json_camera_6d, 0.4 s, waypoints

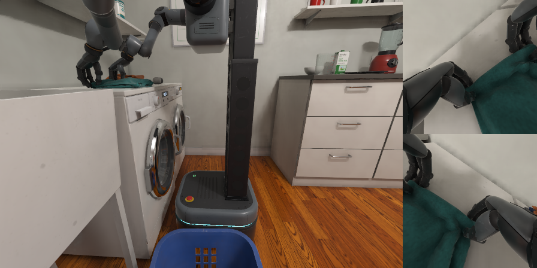R -456 -281 926, 5 98 21, -99 2 15, 17, tips 17 32 123, 25 65 125, 6 66 124, -14 63 121. L -486 -231 773, 8 92 39, 97 2 -25, 8, tips 18 -38 121, 25 -61 124, 6 -64 124, -14 -60 121. Base. Camera 884, -2 -95 -31
{"right": {"position": [-0.456, -0.281, 0.926], "rotation": [-0.146, 0.211, -0.967, -0.988, 0.020, 0.153], "gripper": 0.017, "thumb": [0.017, 0.032, 0.123], "index": [0.025, 0.065, 0.125], "middle": [0.006, 0.066, 0.124], "ring": [-0.014, 0.063, 0.121]}, "left": {"position": [-0.486, -0.231, 0.773], "rotation": [0.233, -0.401, 0.886, 0.969, 0.018, -0.246], "gripper": 0.008, "thumb": [0.018, -0.038, 0.121], "index": [0.025, -0.061, 0.124], "middle": [0.006, -0.064, 0.124], "ring": [-0.014, -0.060, 0.121]}, "base": [0.000, 0.000, 0.000]}

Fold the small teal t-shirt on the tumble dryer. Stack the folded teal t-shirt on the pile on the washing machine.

{"right": {"position": [-0.456, -0.279, 0.927], "rotation": [-0.145, 0.212, -0.967, -0.988, 0.022, 0.153], "gripper": 0.000, "thumb": [0.019, 0.054, 0.115], "index": [0.024, 0.050, 0.120], "middle": [0.006, 0.057, 0.122], "ring": [-0.013, 0.059, 0.121]}, "left": {"position": [-0.487, -0.230, 0.774], "rotation": [0.233, -0.401, 0.886, 0.969, 0.018, -0.247], "gripper": 0.000, "thumb": [0.019, -0.051, 0.117], "index": [0.024, -0.051, 0.121], "middle": [0.006, -0.058, 0.122], "ring": [-0.014, -0.058, 0.121]}, "base": [0.000, 0.000, 0.000]}
